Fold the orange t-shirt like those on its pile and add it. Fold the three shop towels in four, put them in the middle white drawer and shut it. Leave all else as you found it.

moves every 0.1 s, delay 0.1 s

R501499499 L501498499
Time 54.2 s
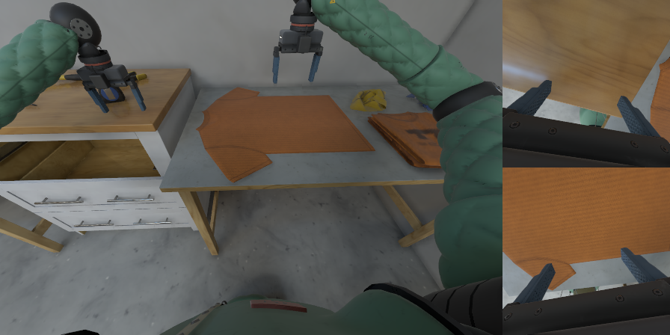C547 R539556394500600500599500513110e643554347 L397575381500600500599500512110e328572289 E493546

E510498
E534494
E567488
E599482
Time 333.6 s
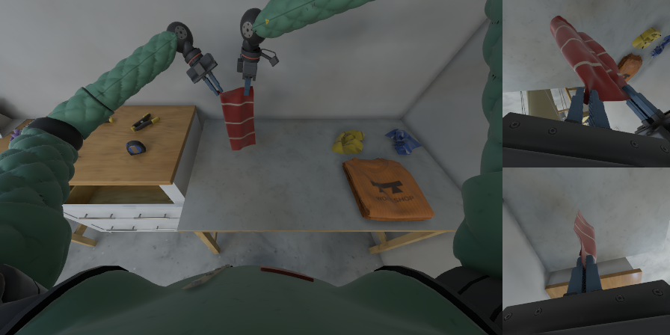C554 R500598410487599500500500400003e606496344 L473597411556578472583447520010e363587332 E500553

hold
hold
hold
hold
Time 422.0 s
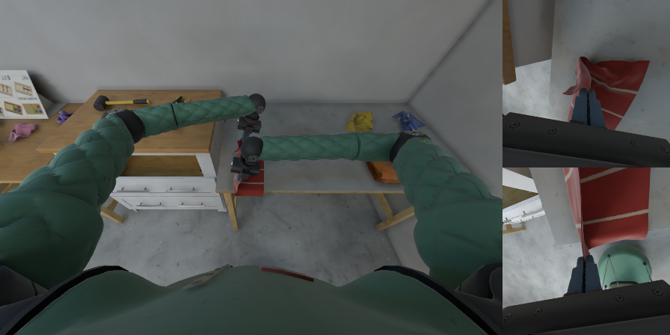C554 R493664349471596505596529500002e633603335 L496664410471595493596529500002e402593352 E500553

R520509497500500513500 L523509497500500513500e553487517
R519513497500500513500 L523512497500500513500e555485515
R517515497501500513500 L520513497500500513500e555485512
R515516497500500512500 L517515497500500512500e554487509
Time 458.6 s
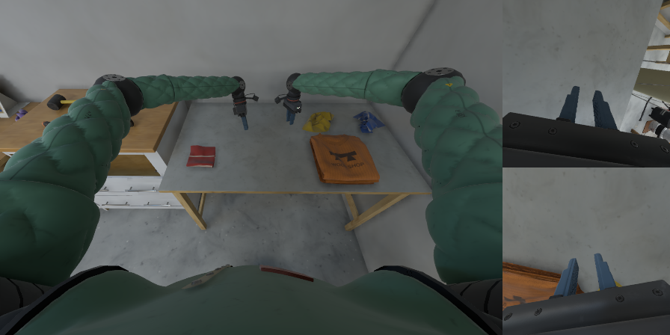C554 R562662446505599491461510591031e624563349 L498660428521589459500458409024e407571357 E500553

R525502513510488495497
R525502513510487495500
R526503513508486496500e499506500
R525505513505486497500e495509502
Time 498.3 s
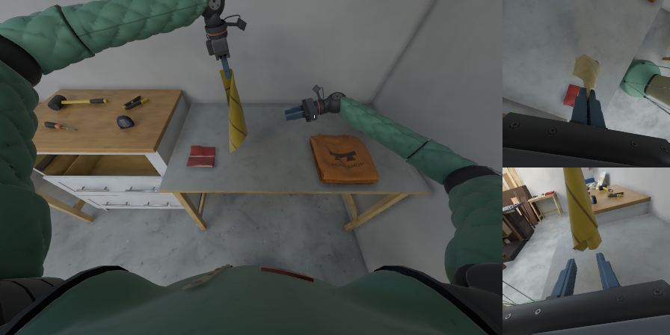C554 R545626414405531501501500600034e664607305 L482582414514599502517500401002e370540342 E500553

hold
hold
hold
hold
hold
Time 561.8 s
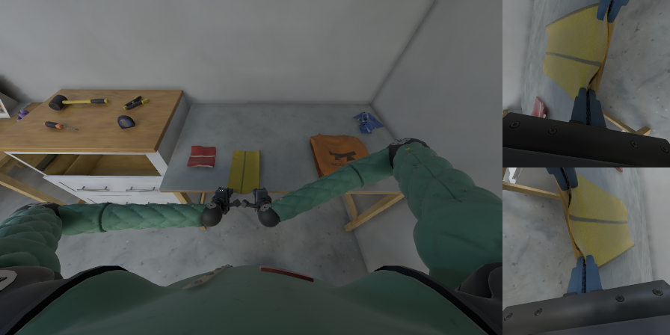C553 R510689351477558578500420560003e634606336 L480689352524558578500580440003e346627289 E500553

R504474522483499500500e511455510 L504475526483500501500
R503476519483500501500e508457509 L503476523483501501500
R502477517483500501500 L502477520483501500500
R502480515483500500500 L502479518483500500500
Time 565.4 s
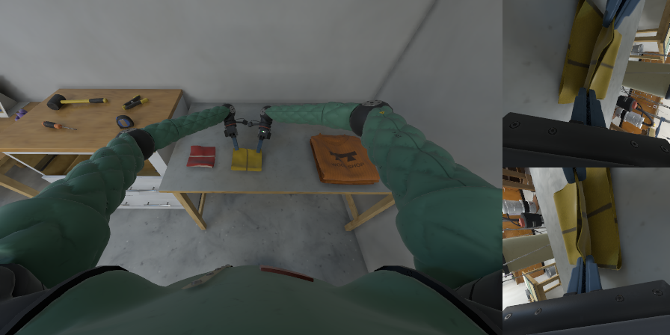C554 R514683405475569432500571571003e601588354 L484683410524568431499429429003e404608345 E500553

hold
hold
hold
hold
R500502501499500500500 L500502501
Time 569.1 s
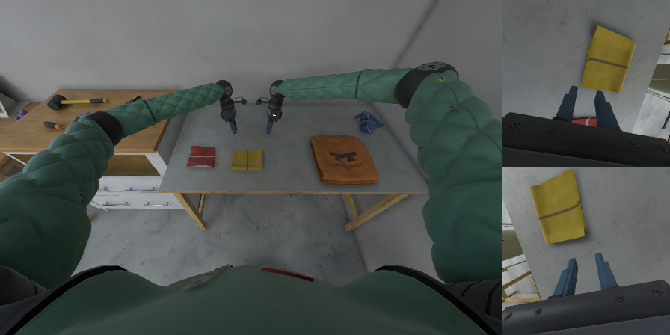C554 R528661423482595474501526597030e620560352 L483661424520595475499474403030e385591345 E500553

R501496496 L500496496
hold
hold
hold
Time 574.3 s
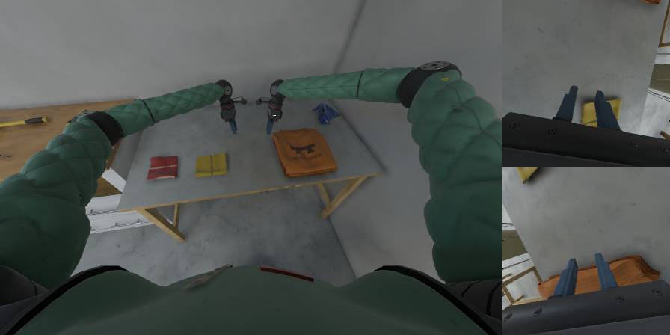C554 R528660423482595475501526597030e621560352 L483660423520595475499474403030e385590345 E500553

hold
R518491509505500498504 L495492492503497496504
R535484519511501497503 L490486484506495492500
R543480523513501496500e515488493 L486483481507493490500
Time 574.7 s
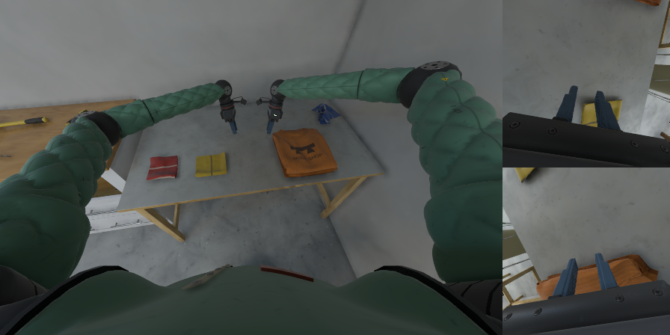C554 R530659424483596477501524597034e622559351 L482659422523594476500476403034e382591342 E500553

R542484521513501496500e512489495 L488483482506493490500
R541487522513501496500e511492494 L488485484506494491500
R543491523513501495503e511497494 L488487485506494490500
R543492523513501495500e511496493 L487487485506493490503
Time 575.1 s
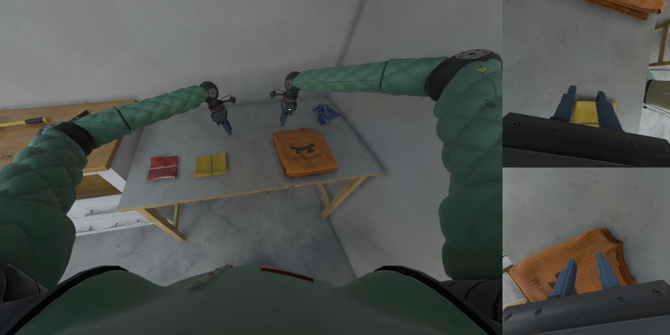C554 R549653435488599496503504600033e633552346 L477653415538592489507485401034e366592333 E500553

R543493521513501496505e510497494 L487487485506493490500
R542494519512501496500 L488487484507494490496
R542493519513501496500 L487486485507494490497
R543495519513501496500 L487487486506494491500
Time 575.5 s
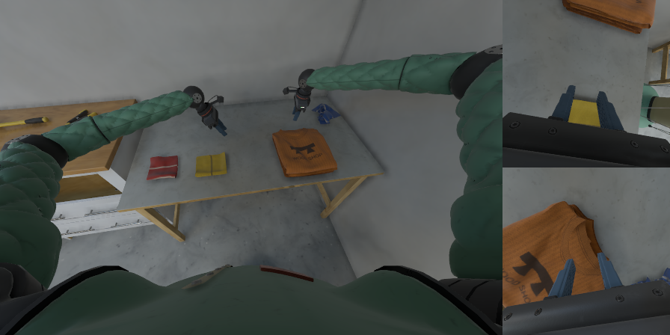C554 R567650445495599515504485599038e641548341 L471647409551586502515493401033e351593319 E500553

R543497518513501496500e508504495 L487488486506494491500
R543499518512501496500e507505495 L487489487505494490500
R544500517512502497503e508507494 L486489487505495489500
R544503516512502499500e510511492 L486491487504496489500
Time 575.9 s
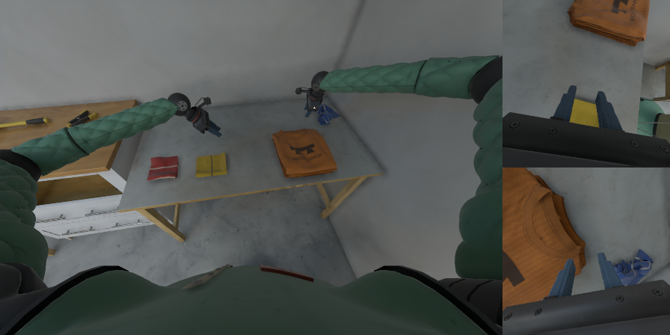C553 R586650454501594533504467594038e649548336 L465643404562577515524500403034e340594307 E500553

R542503516512501499504e508513494 L487489488503497490500
R543507515512501499500e506515496 L487490488503498490500
R545510515512501499500e505517497 L486490488503498490500
R544512515512501499500 L486490488503497490500
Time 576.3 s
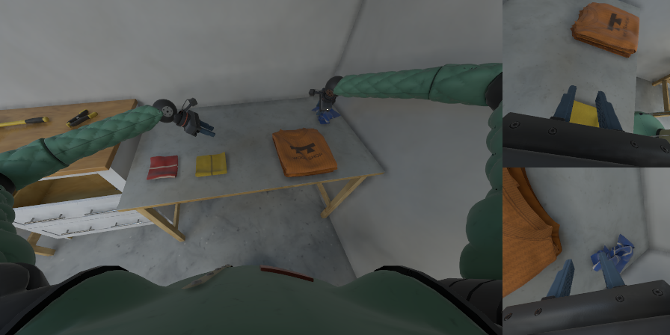C553 R605651461503587549506451587042e656550330 L459638399572566522529501404034e332594294 E500553

R543514514512501499500 L485491489504497490500
R543516513512502499500 L486492489504498489500
R544517514512502499505e498525501 L485492489503497489500
R543519513512501499500 L485492490503497490500
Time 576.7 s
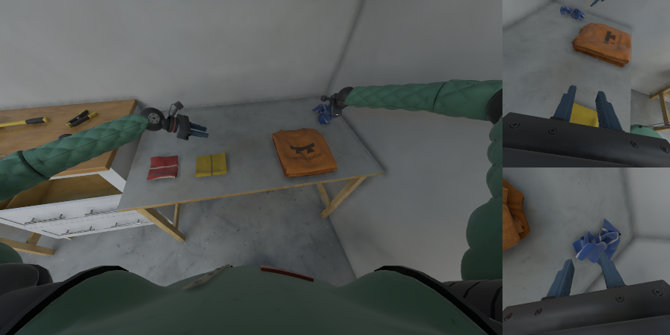C553 R624658469506577563506436577042e660558326 L453635394580553528533501406034e326594282 E500553

R541519511511501499500 L485492490503498491500
R526513505507501500497 L491495493502499494500
R508503501
hold
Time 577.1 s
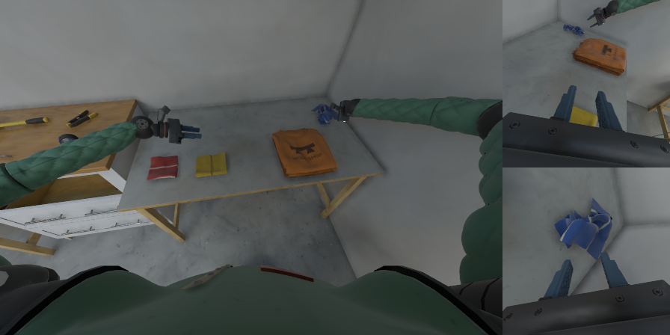C553 R640666474507568573507426567047e662567324 L447633391585542533536500407034e322595273 E500553

hold
R499499498
R500499498
hold
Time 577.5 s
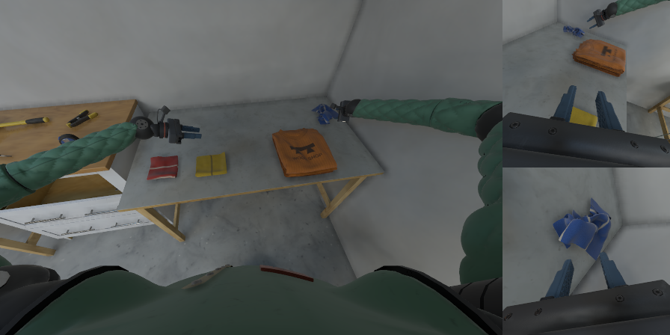C553 R640666474507567574507426567044e662568324 L447633391585541533536500407034e323595273 E500553

hold
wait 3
L499500499
hold
hold
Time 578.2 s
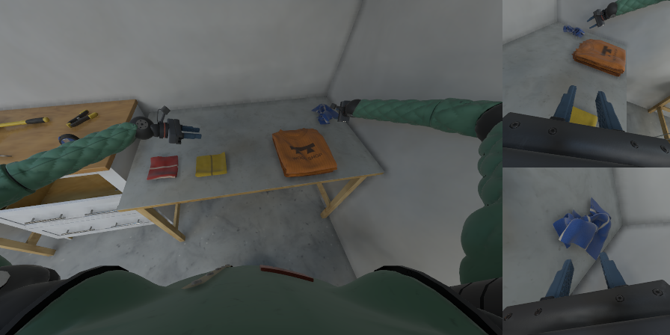C553 R640666474507567574507426567044e662568324 L447633391585541533536500407034e323595273 E500553

hold
R498504502500493497505
R497510506500486495500
R496512507500484494500
R496512506500485494500e474495523
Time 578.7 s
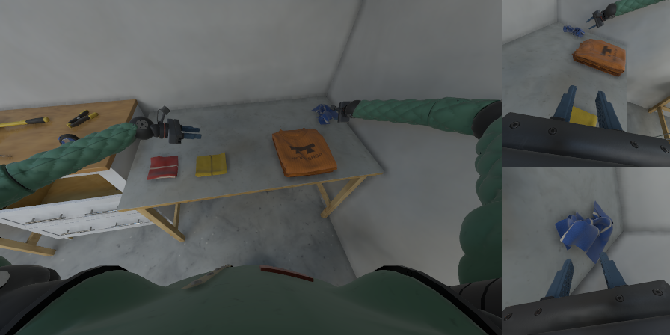C553 R639669476502567574497426567049e659567326 L447633391585541533536500407034e322596273 E500553

R495508504500487496500e477498521 Le503502506
R496504502500491497500e479500518
R496500504501493497500e486514511
R497501504501493497505e495532500
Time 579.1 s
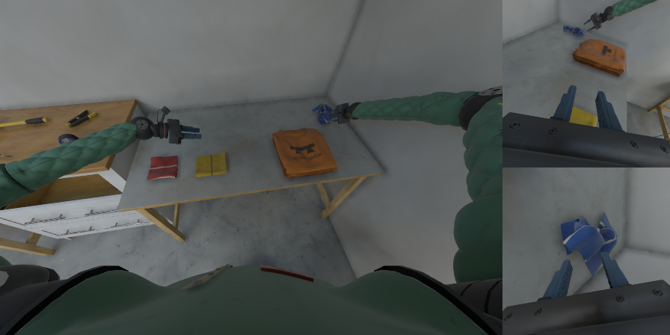C553 R639673479492567574480427565049e653564332 L447633391585541533536500407034e322595273 E500553

R498507504500494497500e497547495
R498509509501494497508e490551498
R498511511
R497510512
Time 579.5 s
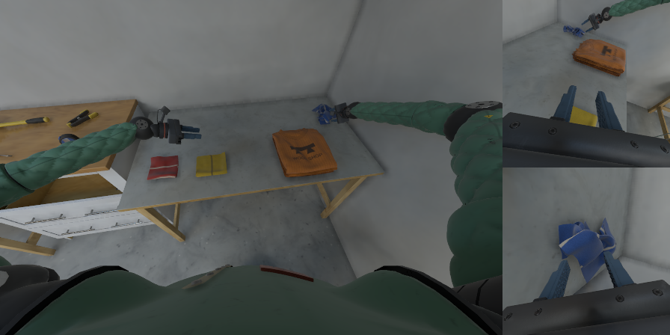C553 R638676483488567573470427562057e652576332 L447633391585541533536500407034e322595273 E500553

R495508513
R496505512
R497502509
R499500505500500500488
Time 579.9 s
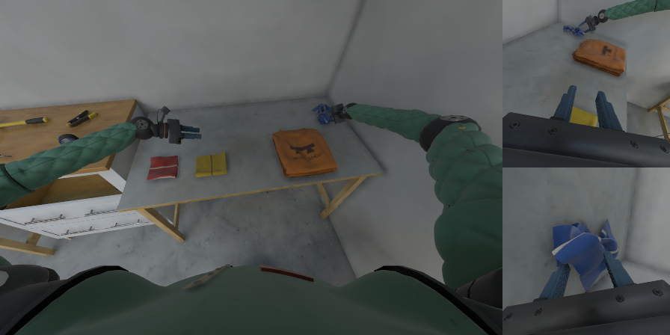C553 R637681489488567573469427561057e645587334 L447633391585541533536500407034e322595273 E500553

R499496502
R500492498501500500490
R502491496501500499490
R502492495500500499490
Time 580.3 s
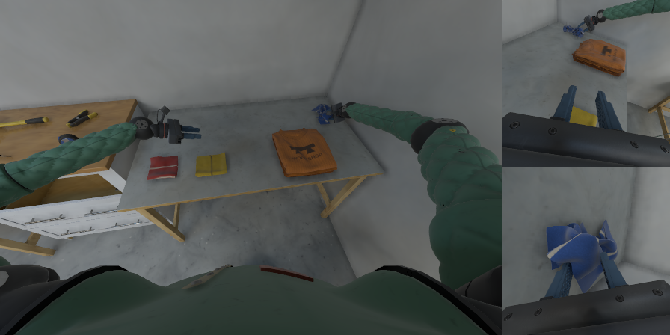C553 R637681491487567573469427561045e643589335 L447633391585541533536500407034e322595273 E500553

R501494494500500500467
R502496492500500500490
R502497493500500500490
R501497494500500500490
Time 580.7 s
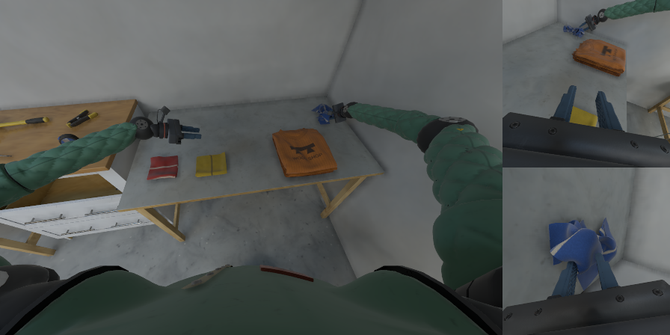C553 R638680489488567573469427561021e646587334 L447633391585541533536500407034e322595273 E500553

R501500495500500500493
R501500496500500500493
R499500497500500500493
hold
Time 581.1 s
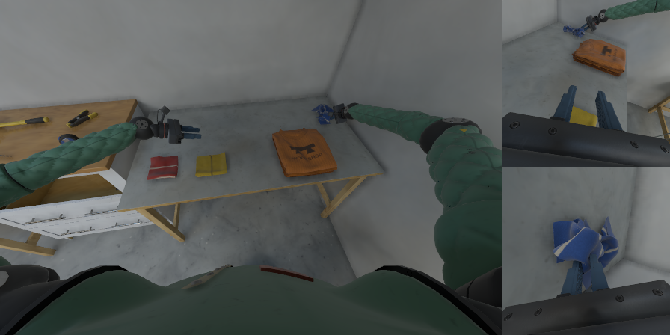C553 R639681488487567573469428561014e647588333 L447633391585541533536500407034e322595273 E500553

R499497498501500500495
hold
hold
hold
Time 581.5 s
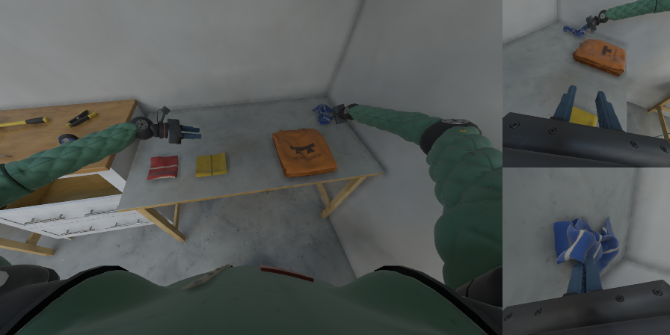C553 R639681488487567573469427561003e647588332 L447633391585541533536500407034e322595273 E500553

hold
hold
R498497498
R497497499
R498497499
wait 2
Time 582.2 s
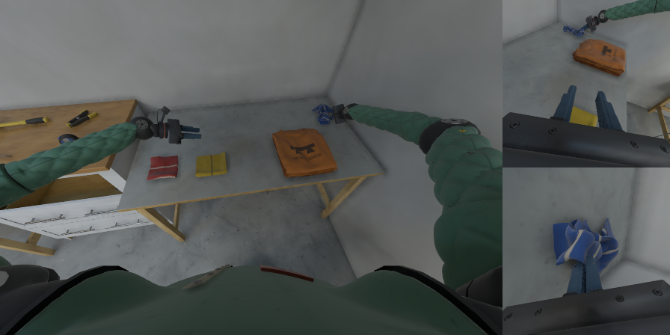C553 R638681488487567573469427561003e646588333 L447633391585541533536500407034e322595273 E500553

R493476500497503502500e491482511
R487456501495507505500
R484446503494508506500
R482450501493507506500
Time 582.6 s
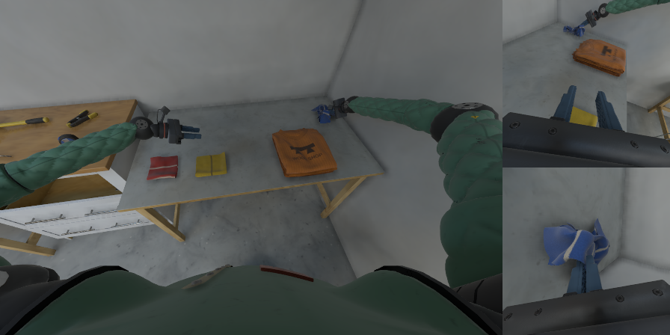C553 R635670489489569571477429566003e647577335 L447633391585541533536500407034e322595273 E500553

R479451502493506505500e488472513
R478455501494505504500e487474512
R476455502494503502500e484476513
R475457501494501500500e483479513
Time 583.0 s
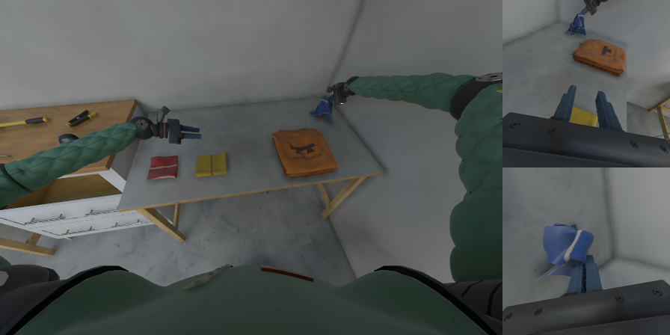C553 R626650491489575565487434574003e647560337 L447633391585541533536500407034e322595273 E500553

R470455501495500500500e482479512
R470458500495500499500e480482513
R467456500495500499500e478482514
R466461499494500499500e475484514
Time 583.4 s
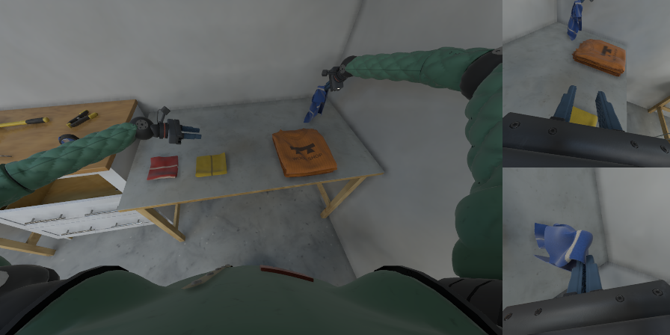C553 R613632492490580559487440579003e644547340 L447633391585541533536500407034e322595273 E500553

R464463498494500499500
R463463498494500499500
R465467496495500499500
R464470494495501500500e472489515
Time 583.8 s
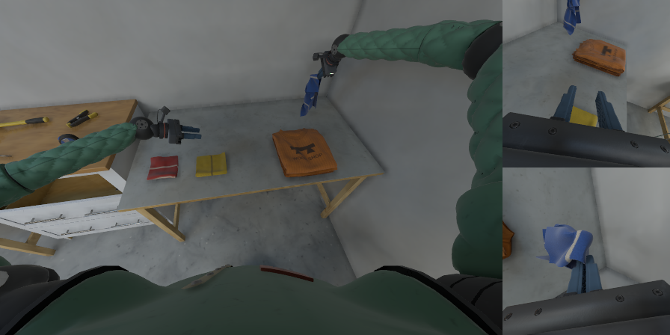C553 R598617491491585552486447584003e637536343 L447633391585541533536500407034e323595273 E500553

R462470492495503501500e471486514
R460472490495504501500e471487513
R459473488495505502500e472488512
R458475487495506502500
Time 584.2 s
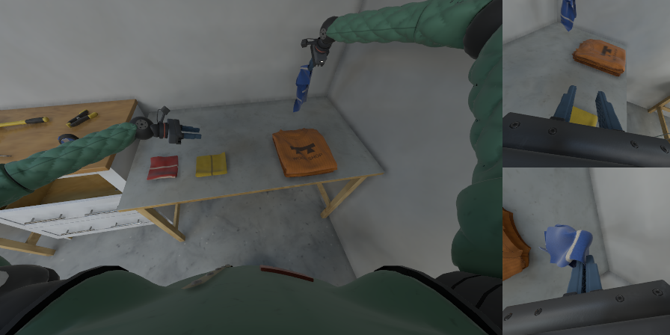C553 R580605488493588547490453588003e630526345 L447633391585541533536500407034e323595273 E500553

R458476485495506502500
R457477483496505502500e473490510
R455478481496505502500e471489510
R455479481495506502500e469490510
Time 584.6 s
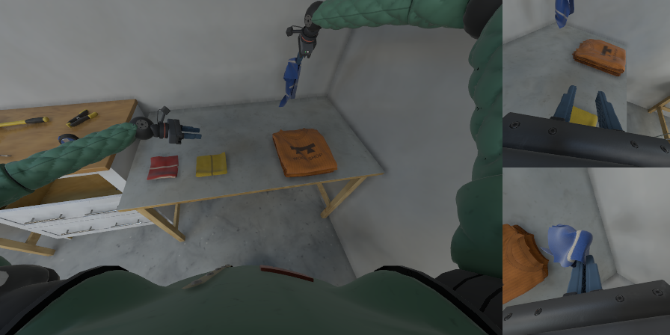C554 R562595482494591542499458591003e622517347 L447633391585541533536500407034e323595273 E500553

R456483480495506502500e469493511
R458486479495506502500e471495510
R460491478495507503500e471498511
R463492479494508503500e472500510
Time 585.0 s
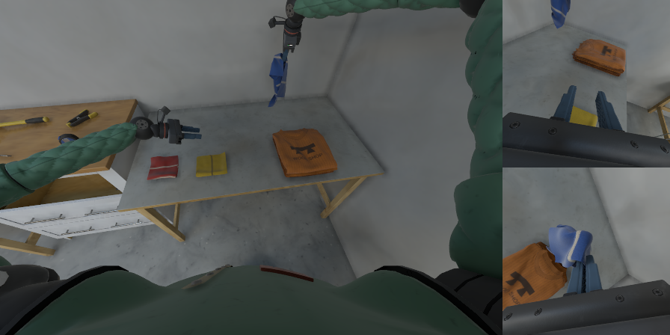C553 R542589474495593535509465593003e613509348 L447633391585541533536500407034e323595273 E500553

R464495475493509504500e473500510
R465495472493511504500e475498508
R466495468493512504500e478498506
R466494464492512504500e480498505
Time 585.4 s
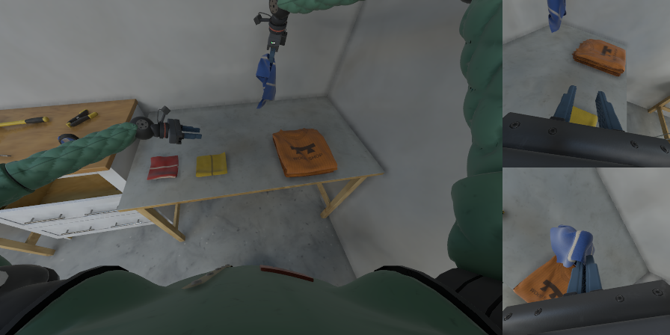C554 R526587463495596527525475594003e606505349 L447633391585541533536500407034e323595273 E500553

R468496461492512505500e484498504
R469496460492512505500e485497503
R472496458492512504500e487497502
R472497454492512504500e488496502
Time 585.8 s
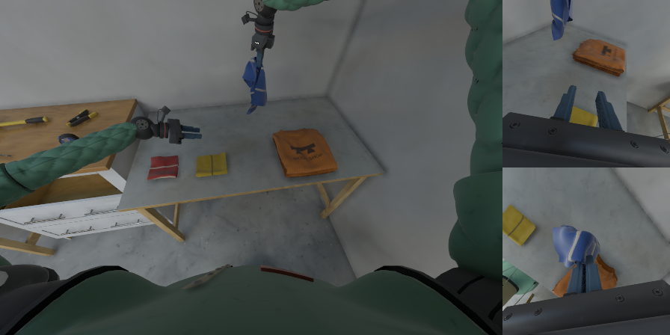C553 R512586447492598517543488589003e602499348 L448633391585541533536500407034e324595273 E500553

R473497454493512504500e490496501
R475498456493511504500e490497501
R484498471495507503500
R496497490
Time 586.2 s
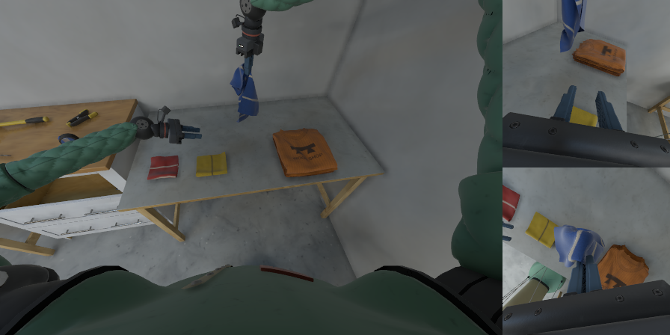C553 R500585428489599509558499582003e601493345 L448633391585541533536500407034e324595273 E500553

R501499498
hold
hold
hold
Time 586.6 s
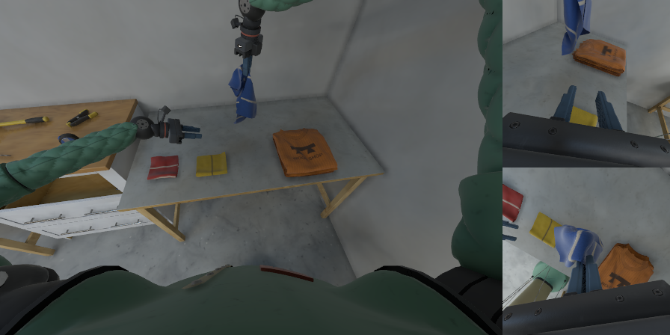C553 R500586428489599508558500581003e601493345 L448633391585541533536500407034e324595273 E500553

R502497498
hold
R502498498
hold
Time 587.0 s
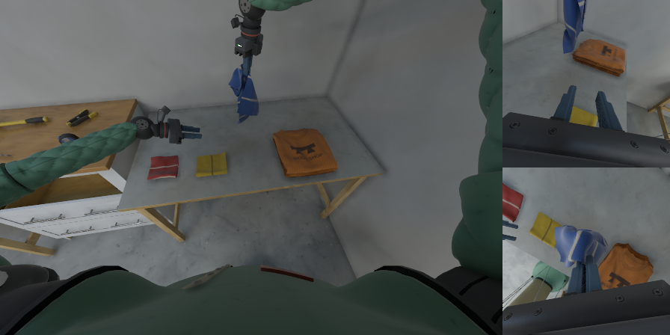C553 R500585427489599508558500581003e601493345 L448633391585541533536500407034e324595273 E500553

hold
hold
hold
hold
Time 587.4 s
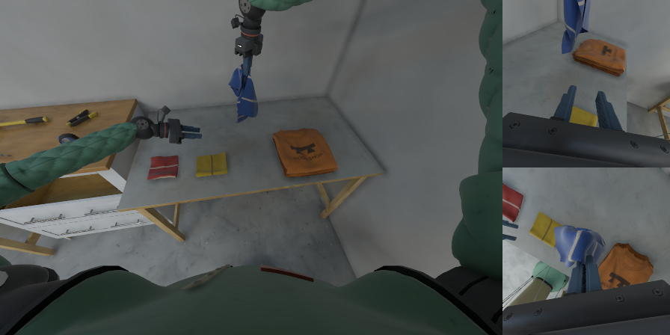C553 R500585427489599508558500581003e601493345 L448633391585541533536500407034e324595273 E500553

hold
hold
hold
hold
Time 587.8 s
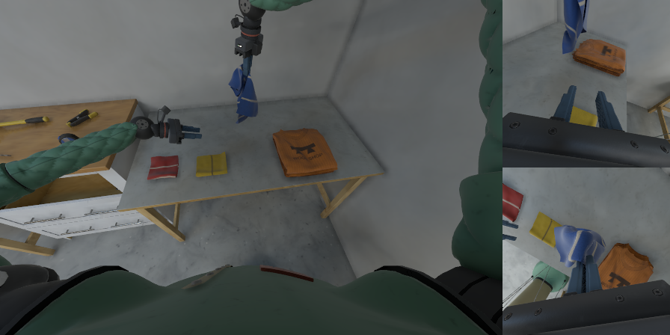C553 R500585427489599508558500581003e601493345 L448633391585541533536500407034e324595273 E500553

hold
hold
hold
hold
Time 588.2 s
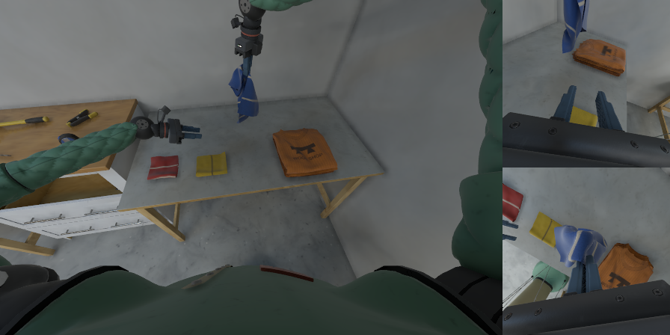C553 R500585427489599508558500581003e601493345 L448633391585541533536500407034e324595273 E500553

hold
hold
hold
hold
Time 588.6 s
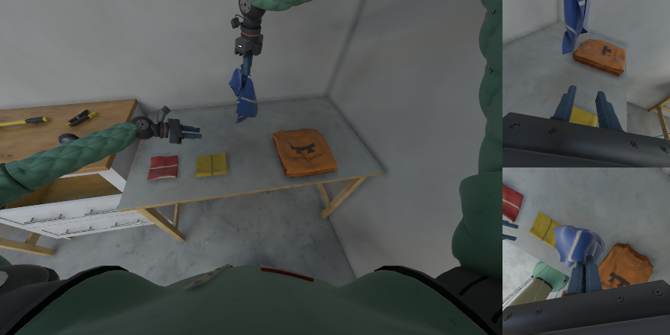C553 R500585427489599508558500581003e601493345 L448633391585541533536500407034e324595273 E500553

hold
hold
hold
hold
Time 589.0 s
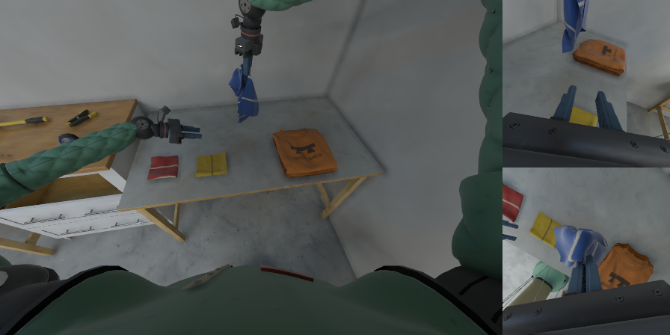C553 R500585427489599508558500581003e601493345 L448633391585541533536500407034e324595273 E500553

hold
hold
hold
hold
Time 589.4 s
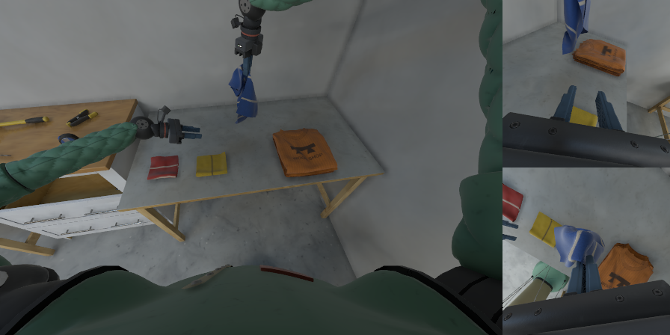C553 R500585427489599508558500581003e601493345 L448633391585541533536500407034e324595273 E500553

L511483509500501500503
L521469520500503500497
L527467524500503500500
L527472523500503500493e520505538
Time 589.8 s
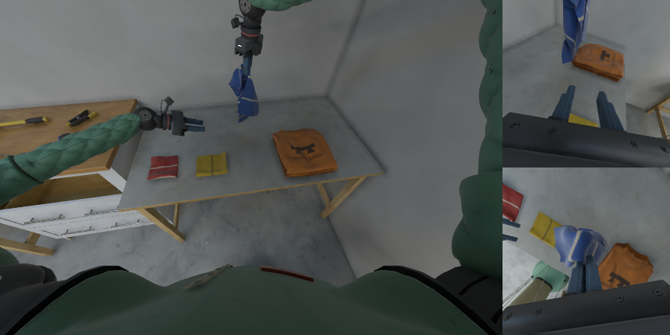C553 R500585428489599508558500581003e601493345 L453625397586541530533500406035e326596280 E500553

L526476520500503500500
L526479518500503500500
L527484517500504500500
L528489516501503500500
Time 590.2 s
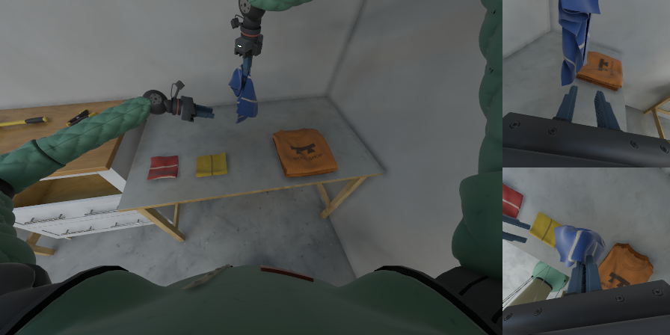C554 R500586427489599508558500581003e601492345 L464616406588541526529499404030e333597293 E500553

L531495516501503500503e526511532
L531501514e526509531
L531503513500502500500
L529506511500502500496
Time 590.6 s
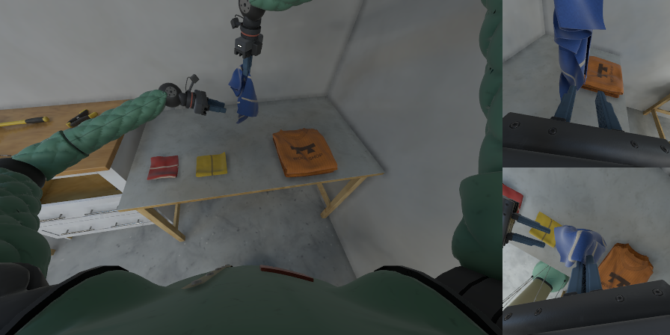C554 R500585427489599508558500581003e601492344 L477615413589541522525500403033e342599305 E500553

L527505508
L524505505
L521505503
L518506503e517506515
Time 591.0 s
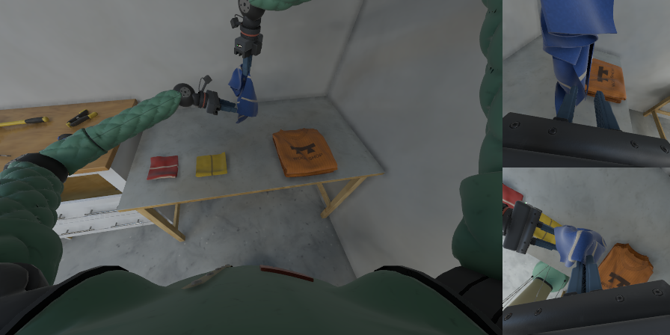C554 R500585427489599508558500581003e600492344 L488618417589540521523500403029e351603313 E500553

L517506502
L514506502
L508504500
hold
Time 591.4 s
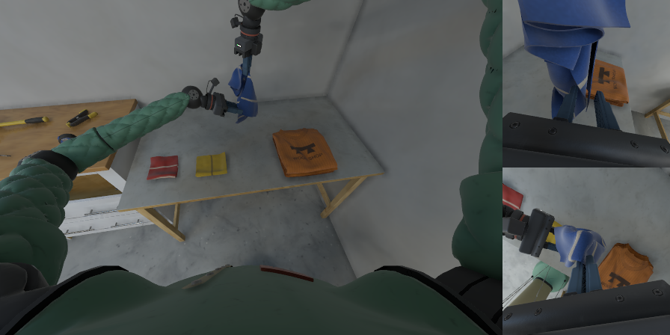C554 R500585427489599508558500581003e600492344 L494622418589540521523500403029e355604317 E500553

hold
hold
hold
L502498499
hold
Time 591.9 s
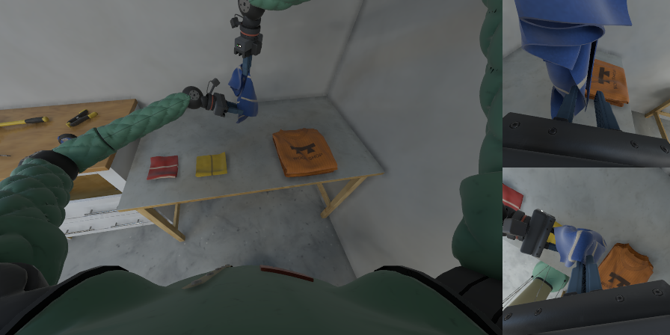C554 R500585427489599508558500581003e600492344 L494622418589540521523500403029e355605317 E500553

L502498499
hold
hold
hold
hold
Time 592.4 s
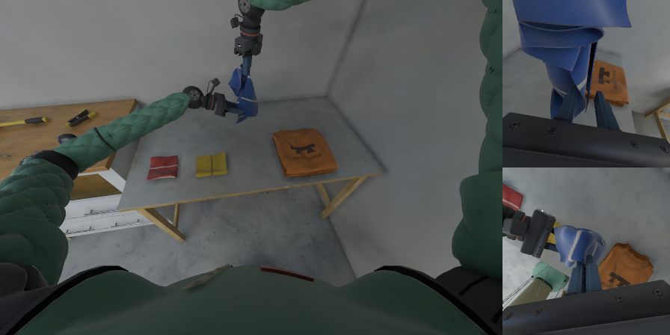C554 R500585427489599508558500581003e600492344 L494621418589540521523500403029e355605317 E500553

hold
hold
L492494497
L482489495
